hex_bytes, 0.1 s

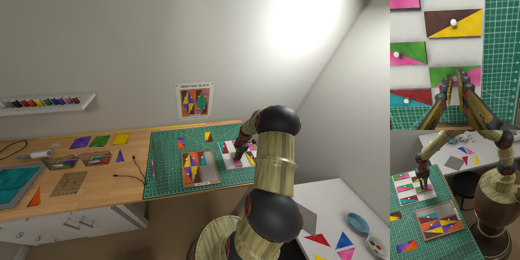R 314 817 568, 0 100 0, 14 0 -99, 10. Base. Camera 863, 0 69 73, 100 0 0

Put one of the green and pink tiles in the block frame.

7C9810785800800800FFC800800800
